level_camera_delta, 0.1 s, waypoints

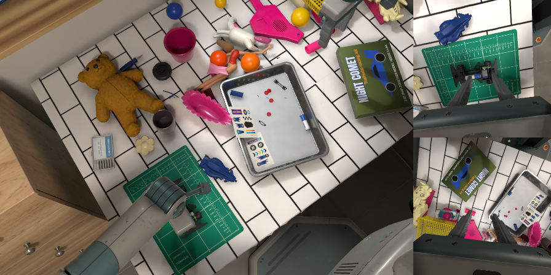R 259 887 574, 0 100 0, -73 0 -68, 60. L -147 1054 140, 0 100 0, 52 1 -86, 58. Camera 1099, -7 94 32, 100 7 0

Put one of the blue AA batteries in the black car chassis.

R500500501 L504512497500499500500
